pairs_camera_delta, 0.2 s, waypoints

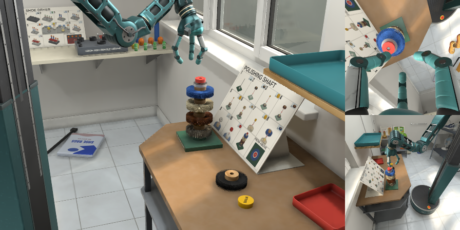R 65 -208 1495, -1 91 40, -77 -26 58, 55, tips 0 -36 152, 31 18 153, -31 18 153. Base. Camera 749, 0 -91 -40

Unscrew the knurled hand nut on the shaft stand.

position x=-3 y=-1 z=+0 rotation rx=+0.0 ry=+0.1 rz=-0.2 grip=+1 thumb thumb_x=+0 thumb_y=+0 thumb_z=+0 index index_x=+0 index_y=+0 index_z=+0 middle middle_x=+0 middle_y=+0 middle_z=+0 | base forward=+32 left=+0 turn_left=+0.0
